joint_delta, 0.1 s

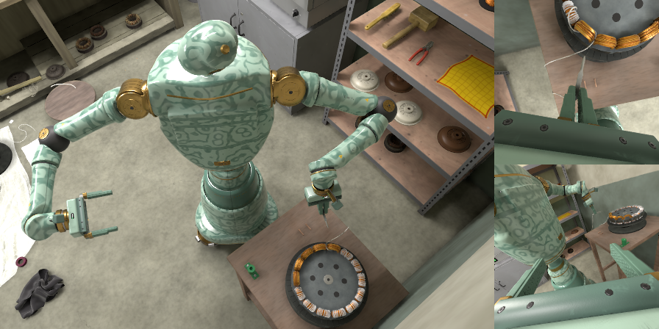R joints 24 72 -25 86 -71 122 -131, 350 -345 320, -22 96 -18, 97 20 -13, 110. L joints 34 75 -47 135 87 -102 -85, 351 339 182, 23 9 -97, 14 -99 -6, 7. Torso joints 403. Base. Camera 809 109 1380, -48 -1 -88, 6 100 -5

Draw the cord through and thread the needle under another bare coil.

L467438471486405514520493
